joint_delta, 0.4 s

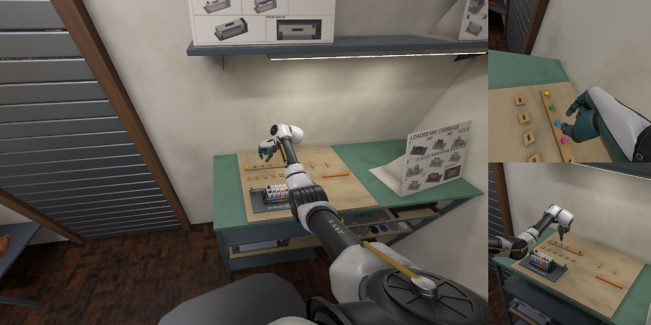R joints 48 18 56 37 -74 -40, 648 -328 85, 3 3 -100, 87 49 4, 5, tips 15 32 125, 15 62 125, 6 43 73, -10 41 64, -22 40 59. Torso joints 398. Base. Camera 77 -30 665, 69 -22 -69, -31 -95 0

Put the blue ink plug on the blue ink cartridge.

R535490384500568443499t500500500i500500500m500501502r500499502l501499501 B500500500
